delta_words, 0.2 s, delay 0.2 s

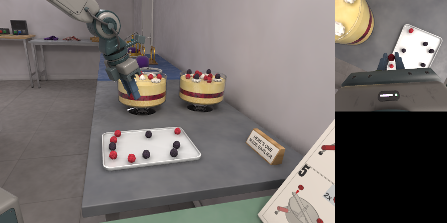R -98 220 701, 30 91 28, 68 0 -74, 20. Base. Camera 360, 2 37 93, 100 -4 0

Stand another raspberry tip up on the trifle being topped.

R right 8 up 48 away 92 tipaway 1 ccw 12 tipright 1 close 1 B500500500
